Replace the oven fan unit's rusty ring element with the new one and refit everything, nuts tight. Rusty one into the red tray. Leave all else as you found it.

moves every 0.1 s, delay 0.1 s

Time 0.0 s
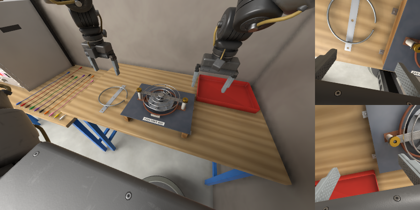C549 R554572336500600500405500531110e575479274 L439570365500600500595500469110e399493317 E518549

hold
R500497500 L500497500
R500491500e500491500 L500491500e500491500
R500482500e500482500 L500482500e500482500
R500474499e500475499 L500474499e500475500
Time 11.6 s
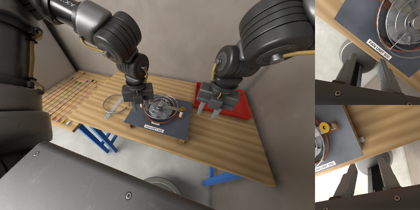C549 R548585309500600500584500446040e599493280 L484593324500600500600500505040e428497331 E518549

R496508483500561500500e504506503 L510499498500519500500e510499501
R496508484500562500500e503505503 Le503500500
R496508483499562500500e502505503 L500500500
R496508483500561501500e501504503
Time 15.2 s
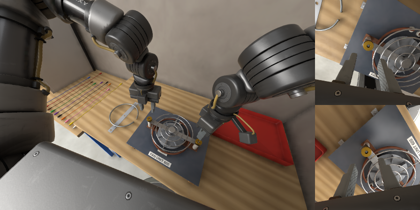C549 R544593294500600500418500443040e600498283 L489593323500600500597500474040e433497331 E518549

hold
hold
R500500500
hold
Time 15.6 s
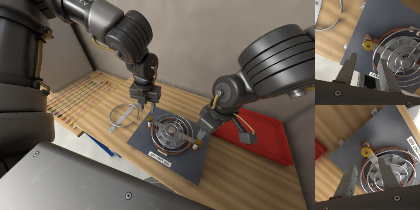C549 R544593294500600500418500443040e601498284 L489593324500600500597500474040e433497332 E518549

E492503
E471512
E448522
E438527
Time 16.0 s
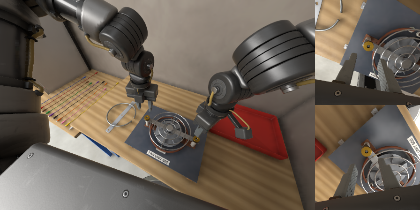C550 R541592297500600500422500438040e597497289 L484592323500600500598500480040e427496328 E515550

E451522
hold
hold
hold
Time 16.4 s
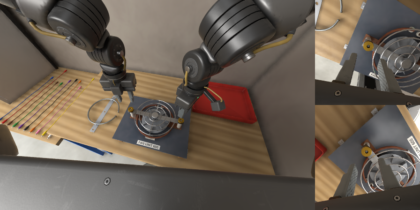C555 R527590305500600500435500424040e584496308 L466590319500600500600500499040e410495313 E503555

hold
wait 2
R501507500500501500500 L500507500500501500500
R501515500500502500500 L501515500500502500500
R501525501500504500500 L501525501499504500500
